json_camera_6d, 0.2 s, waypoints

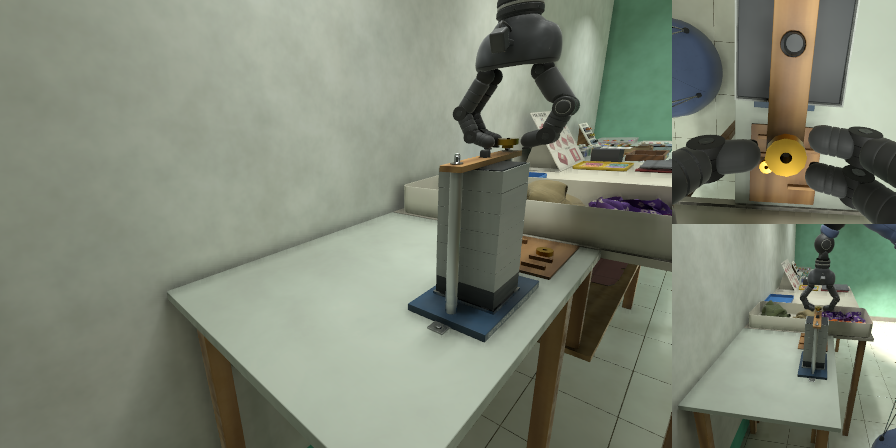R 269 -120 527, 6 96 29, -69 -17 71, 33, tips 0 -29 159, 15 27 160, -15 27 160. Camera 286, -6 -95 -29
{"arm": {"position": [0.269, -0.120, 0.527], "rotation": [-0.725, 0.240, -0.646, -0.686, -0.168, 0.708], "gripper": 0.033, "thumb": [0.000, -0.029, 0.159], "index": [0.015, 0.027, 0.160], "middle": [-0.015, 0.027, 0.160]}}

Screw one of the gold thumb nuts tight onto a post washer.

{"arm": {"position": [0.269, -0.120, 0.526], "rotation": [-0.758, 0.231, -0.610, -0.649, -0.178, 0.740], "gripper": 0.031, "thumb": [0.000, -0.028, 0.159], "index": [0.015, 0.025, 0.160], "middle": [-0.015, 0.026, 0.160]}}
